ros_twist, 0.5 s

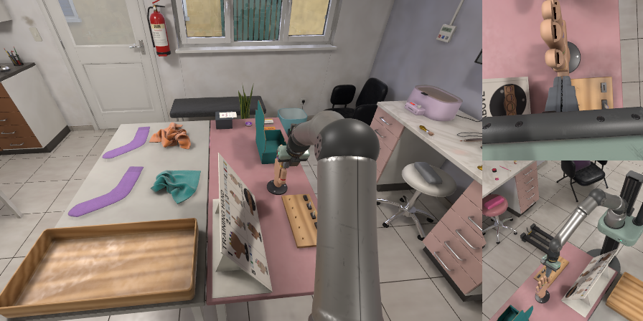R 731 -110 197, 42 4 -91, 1 -100 -4, 0. Camera 18 142 794, 78 -7 -62, -9 -100 0

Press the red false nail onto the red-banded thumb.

twist: {linear: {x: 0.000, y: 0.000, z: -0.012}, angular: {x: 0.00, y: 0.00, z: 0.00}}
gripper: {position: 0.000}
